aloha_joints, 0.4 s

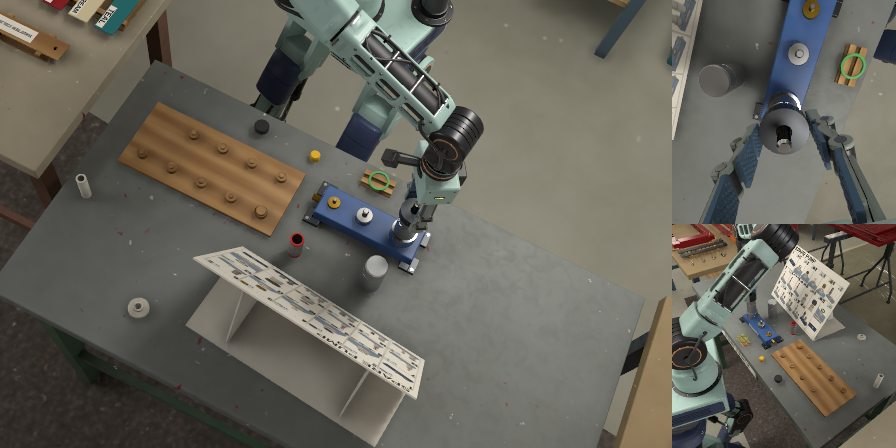R joints -5 50 75 104 -52 70 -39, 297 391 168, 0 -1 -100, -70 -71 1, 53. Torso joints 353. Base. Camera 978 559 1495, -38 -18 -91, -64 75 12
[-0.090, 0.878, 1.305, 1.817, -0.915, 1.223, -0.677, 0.39, 0.353, 0.000, 0.000, 0.000]

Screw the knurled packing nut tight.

[-0.159, 0.742, 1.140, 1.821, -0.765, 1.108, 0.155, 0.32, 0.353, 0.000, 0.000, 0.000]
